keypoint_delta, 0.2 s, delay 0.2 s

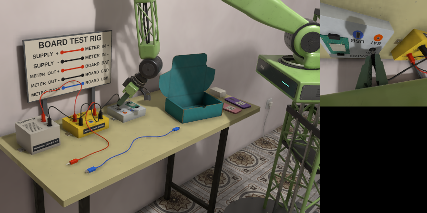R -136 641 1462, -54 83 14, -25 0 -97, 10. Base. Camera 1502, 3 40 92, 100 -8 0

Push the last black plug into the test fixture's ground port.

R501506500496499491501499510 B500500500
